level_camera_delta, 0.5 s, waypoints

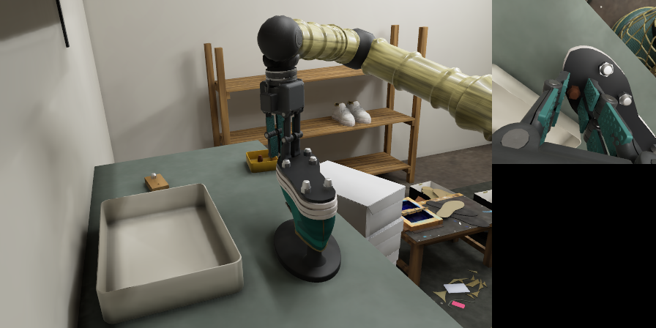R 62 312 852, 1 100 1, 66 0 -75, 25. Base. Camera 517, -2 37 93, 100 7 0

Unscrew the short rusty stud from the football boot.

R500500500501615501500 B500500500
